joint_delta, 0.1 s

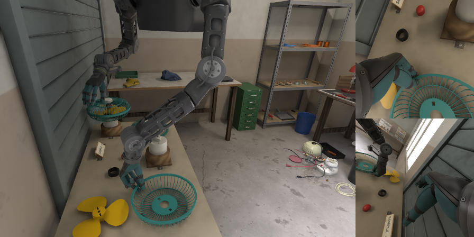R joints -37 29 -12 130 19 -34 -5, 331 -161 272, 23 13 -97, 84 48 26, 96, tips 15 -12 123, 21 106 124, 4 106 125, -13 107 122. L joints 25 19 -57 55 44 -55 -53, 424 197 29, -8 49 -87, -12 86 50, 0, tips 15 -38 125, 24 -51 126, 6 -53 125, -10 -40 66. Torso joints 658. Base. Camera 842 668 608, -74 -53 -42, -59 81 2

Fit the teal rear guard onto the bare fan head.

L500500499500498499501500t509450466i493525486m498522485r500500497 B500500500
